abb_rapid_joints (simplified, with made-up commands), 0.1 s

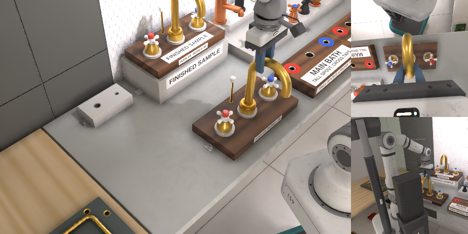R joints 75 -7 128 -1 61 -9, 136 -307 221, -3 4 -100, 91 42 -1, 24. Torso joints 433. Base. Camera 620 414 894, -22 -67 -71, -94 34 -3
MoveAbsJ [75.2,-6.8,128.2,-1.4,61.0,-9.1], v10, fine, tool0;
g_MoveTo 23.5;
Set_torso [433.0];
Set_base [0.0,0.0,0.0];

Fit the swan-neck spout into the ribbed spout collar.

MoveAbsJ [75.1,-6.8,128.4,-1.4,60.8,-9.0], v10, fine, tool0;
g_MoveTo 39.5;
Set_base [0.2,0.0,0.0];
